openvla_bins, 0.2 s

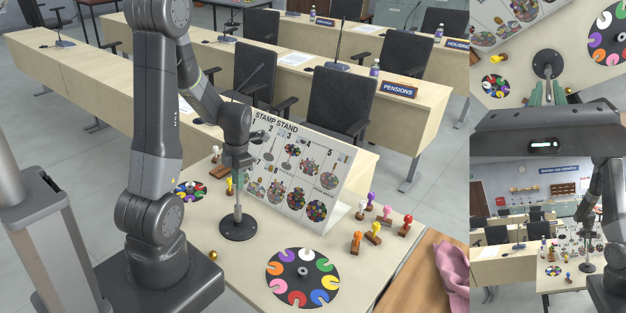R 9 80 1081, 2 83 55, 43 49 -76, 21. Base. Camera 850, -2 -83 -55

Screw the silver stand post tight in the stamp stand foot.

128 128 128 127 51 77 48 128 128 128
